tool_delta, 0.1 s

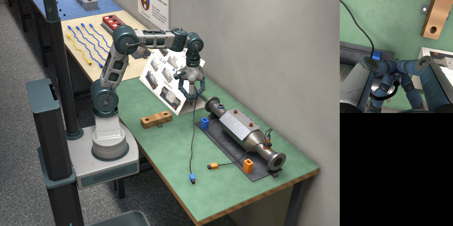R 99 951 1507, -1 100 0, 7 0 100, 11, tips 0 -13 158, 14 0 157, 0 17 158, -17 0 158. Base. Camera 1118, 0 57 82, 100 0 0

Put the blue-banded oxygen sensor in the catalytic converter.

R445506490499499493489t500511494i486500492m499483491r517500491 B500500500
